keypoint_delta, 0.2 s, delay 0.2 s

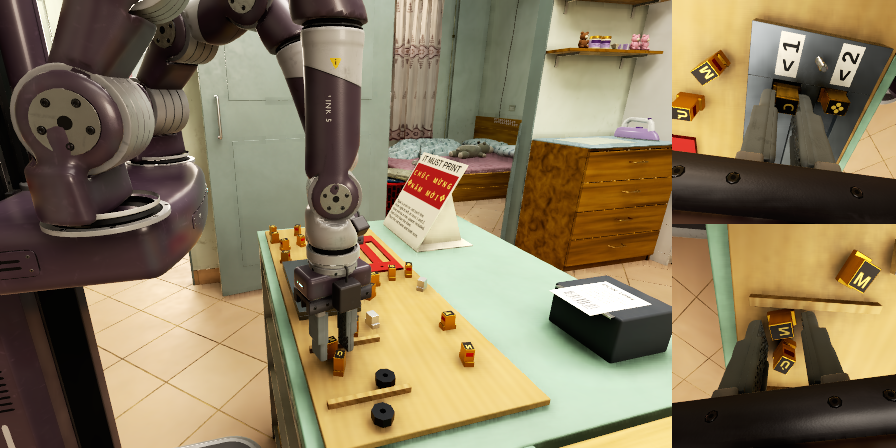R -4 339 461, 0 100 0, 87 0 50, 32. L -4 324 634, -1 100 1, -97 -1 -26, 17. Base. Camera 375, 0 32 95, 100 0 0

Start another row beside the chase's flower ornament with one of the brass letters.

R500501499500499501500499501 L500506498517501505484501496 B500500500
